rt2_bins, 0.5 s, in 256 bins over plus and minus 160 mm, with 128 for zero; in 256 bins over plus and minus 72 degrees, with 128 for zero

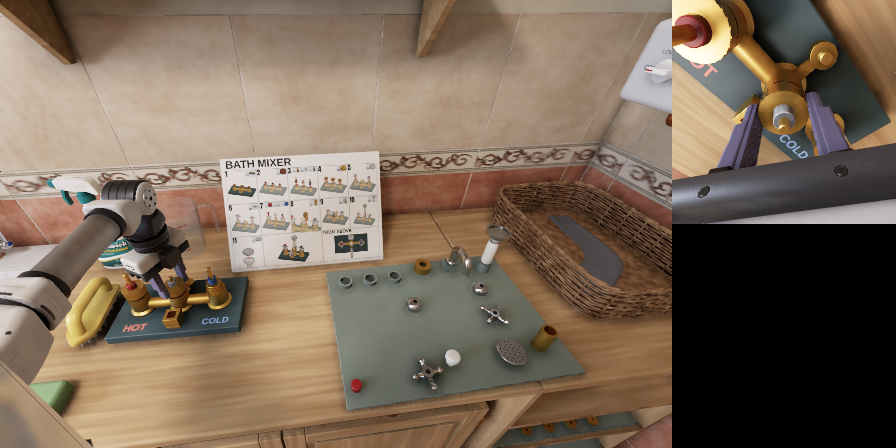R 464 561 973, 0 0 -100, 99 10 0, 41. Base. Head 28 37. Camera 247 41 1473, 70 37 -61, 47 -88 0

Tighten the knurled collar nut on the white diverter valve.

0 128 128 128 127 128 85 181 128 128 128 128 128
